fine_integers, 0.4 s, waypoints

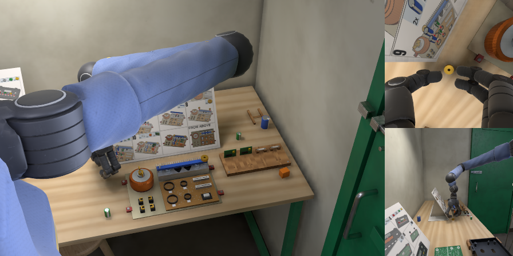R 575 -328 36, 1 1 -100, -92 -39 -1, 26, tips 0 -25 158, 15 24 160, -15 23 160. Base. Camera -591 -313 1180, 73 -21 -65, -27 -96 -1
57491,-32762,3635,-26101,17331,-16,2623,0,-2507,15823,1517,2385,15973,-1517,2346,15990,0,0,0

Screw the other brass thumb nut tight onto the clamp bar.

57592,-32901,1007,-26181,17387,-104,2644,0,-2437,15832,1517,2405,15959,-1517,2377,15965,0,2,-3
